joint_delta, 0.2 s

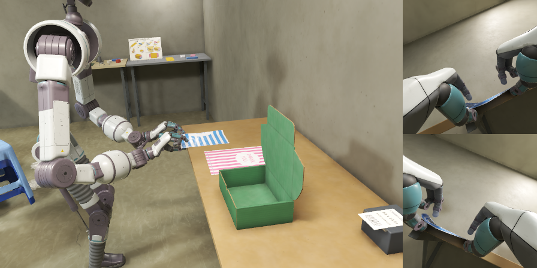R joints 10 29 -48 106 -109 -48 125, 526 -32 9, 91 21 -37, 37 0 93, 6, tips 21 40 153, 23 79 155, 9 54 93. L joints 4 33 -41 108 -111 -47 130, 519 98 10, 91 -17 -37, -38 0 -93, 14, tips 21 -33 154, 23 -80 155, 9 -54 93. Torso joints 520. Base. Camera 432 -1623 666, 11 93 -36, 99 -14 -5

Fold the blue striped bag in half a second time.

R498501501506503502495494t500505500i500496500m500500500 L498501501504501501497494t500495500i500504500m499500500 B500500500
